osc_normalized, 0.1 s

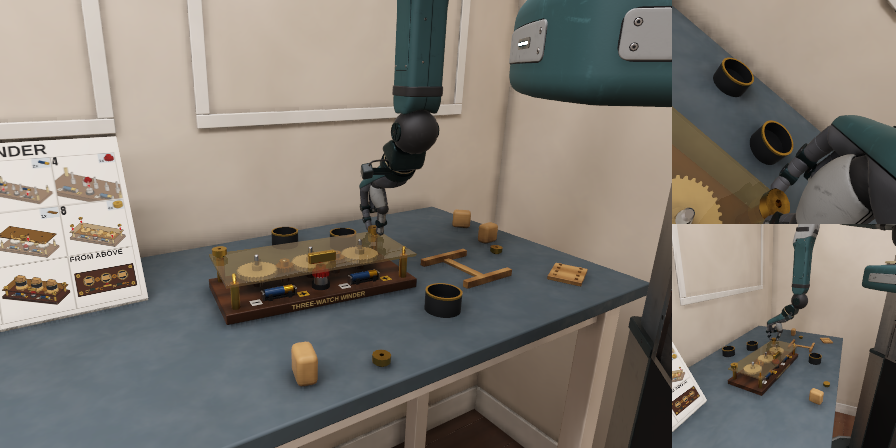R 351 -391 84, 1 -4 -100, 59 -81 3, 7, tips 9 31 123, 17 62 125, 7 45 63. Base. Camera 197 525 385, 23 -92 -31, -97 -25 1

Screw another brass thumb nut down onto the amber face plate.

[0.000, 0.000, 0.000, 0.015, -0.026, -0.046, 1.00, 0.008, 0.001, -0.007, 0.000, 0.000, 0.000, 0.000, 0.000, 0.000, 0.000, 0.000, 0.000]
